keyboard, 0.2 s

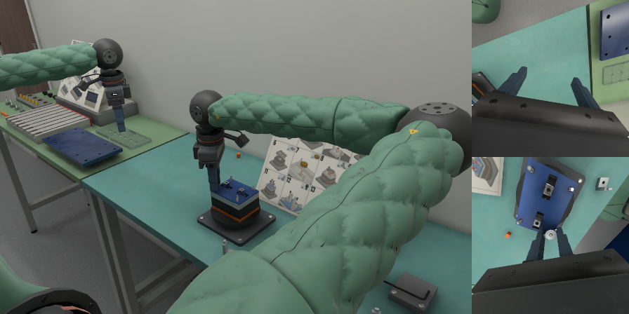R -81 515 850, 0 100 0, -14 0 -99, 24. L -378 423 1087, 0 100 0, -29 0 96, 88. Camera 1487, -2 46 89, 100 5 0

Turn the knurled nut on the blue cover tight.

R> r3 q23
